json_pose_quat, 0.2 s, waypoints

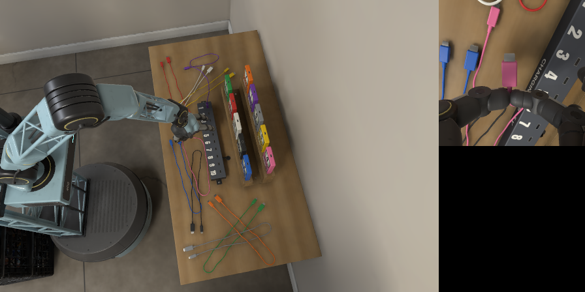R 640 198 69, 16 8 -98, 87 45 18, 0, tips 0 -13 158, 30 95 176, 0 6 160, -30 95 176. Base. Camera 737 -374 1420, 2 35 -94, 100 -6 0
{"arm": {"position": [0.640, 0.198, 0.069], "rotation": [0.047, 0.518, 0.851, 0.075], "gripper": 0.000, "thumb": [0.000, -0.013, 0.158], "index": [0.030, 0.095, 0.176], "middle": [0.000, 0.006, 0.160], "ring": [-0.030, 0.095, 0.176]}, "base": [0.000, 0.000, 0.000]}

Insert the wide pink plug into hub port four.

{"arm": {"position": [0.640, 0.207, 0.066], "rotation": [0.033, 0.362, 0.927, 0.092], "thumb": [0.000, -0.009, 0.155], "index": [0.030, 0.096, 0.176], "middle": [0.000, -0.001, 0.155]}}
